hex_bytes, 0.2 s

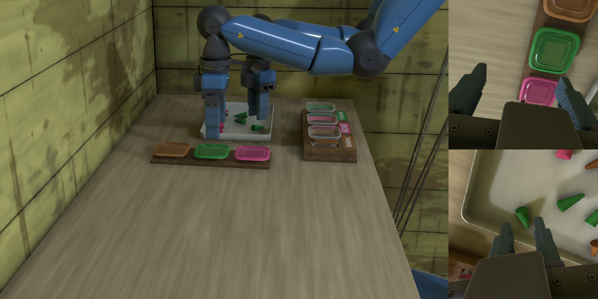R 87 468 1404, 0 100 0, -50 0 87, 30. L -21 413 1159, 0 100 0, 12 0 99, 94. Base. Camera 520, 0 38 93, 100 1 0

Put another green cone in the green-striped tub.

80480692C8007FF81BAEF800800800800800800007800800800
